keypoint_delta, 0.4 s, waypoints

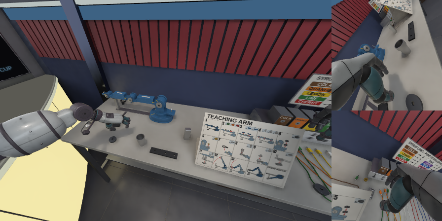R 663 371 318, 0 100 -1, 55 1 84, 54, tips 21 21 153, 30 95 154, 5 96 154. L -304 551 504, -5 95 31, -94 7 -34, 60, tips 21 -18 153, 30 -98 155, 6 -98 154. Base. Head 3 39. Camera 1483, 0 63 78, 100 0 0

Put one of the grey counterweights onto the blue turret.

R500500500497500496502500504t500500500m500500500 L435519508516507413505518438t500500500i500500500m500500500 B500500500
